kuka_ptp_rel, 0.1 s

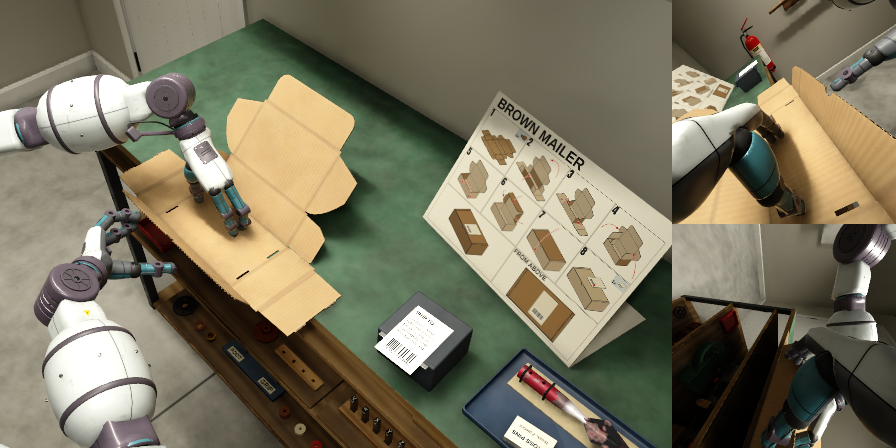R joints 49 41 -71 128 -14 -46 -10, 566 36 881, 88 -4 -47, 7 100 5, 119, tips 21 -14 151, 30 129 154, 6 130 154. L joints 66 26 -47 84 77 -77 -52, 726 35 861, 1 -2 -100, -1 100 -2, 106, tips 22 5 152, 30 -121 155, 5 -121 154. Torso joints 501. Base. Camera 243 -848 1866, 46 50 -73, 73 -69 -1

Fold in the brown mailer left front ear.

R: PTP_REL {A1 -0.40, A2 -2.98, A3 -0.13, A4 -1.40, A5 -1.39, A6 -2.22, A7 -0.09}
L: PTP_REL {A1 -0.02, A2 0.02, A3 0.00, A4 0.06, A5 -0.01, A6 0.00, A7 0.03}
L: GRIP(106.1)
L: SET_thumb({thumb_x -1.1, thumb_y 0.5, thumb_z 1.0})
